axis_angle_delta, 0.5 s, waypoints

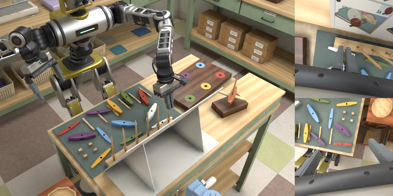R 356 -298 277, 34 16 -93, 42 -91 0, 110. L 609 87 142, 25 1 -97, 4 -100 0, 5. Base. Camera 1229 -530 964, -58 46 -67, 62 78 0

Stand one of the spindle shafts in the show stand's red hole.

left position: -1.1 4.8 4.8; gripper: 0.0
base: 0.0 0.0 0.0
